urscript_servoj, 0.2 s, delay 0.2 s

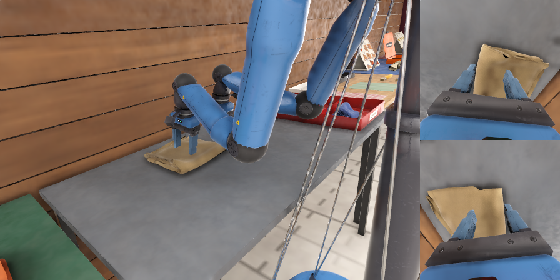R joints -18 16 99 -2 -106 -78, 535 -73 94, 16 2 -99, -98 -9 -17, 64. L joints -13 12 105 -3 -108 -72, 519 121 93, 17 1 -99, 98 9 17, 64. Torso joints 686. Base. Camera -192 689 458, 67 -65 -36, -72 -69 -8
servoj([-0.3203, 0.2841, 1.7285, -0.0370, -1.8495, -1.3530]) # right
rq_move(80) # right
servoj([-0.2336, 0.2106, 1.8296, -0.0458, -1.8777, -1.2650]) # left
rq_move(82) # left
set_torso([0.686])
set_base([0.000, 0.000, 0.0000])

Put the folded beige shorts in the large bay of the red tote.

servoj([-0.3402, 0.1974, 1.7129, -0.0510, -1.7275, -1.3013]) # right
rq_move(128) # right
servoj([-0.2459, 0.1349, 1.7916, -0.0607, -1.7441, -1.2827]) # left
rq_move(121) # left
set_base([0.000, 0.000, -0.0001])
